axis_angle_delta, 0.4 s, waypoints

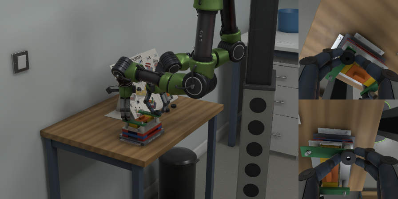R 316 -39 111, -5 0 -100, -99 13 5, 23, tips 0 -21 145, 12 20 146, -12 19 146. L 429 51 113, -2 4 -100, 19 -98 -4, 23, tips 0 21 144, 12 -18 146, -12 -20 146. Base. Camera -143 1820 848, 24 -91 -34, -97 -26 0

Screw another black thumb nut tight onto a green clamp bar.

right position: 0.2 0.1 0.1; rotation: 0.03 -0.04 1.00 18.1; gripper: 0.4; thumb: 0.0 3.0 -1.5; index: 0.0 -2.2 -0.9; middle: 0.0 -2.3 -1.0
left position: 0.1 -0.1 0.0; rotation: -0.03 -0.04 1.00 18.1; gripper: 0.4; thumb: 0.0 -2.8 -1.3; index: 0.0 2.4 -1.0; middle: 0.0 2.5 -1.0
base: 0.0 0.0 0.0
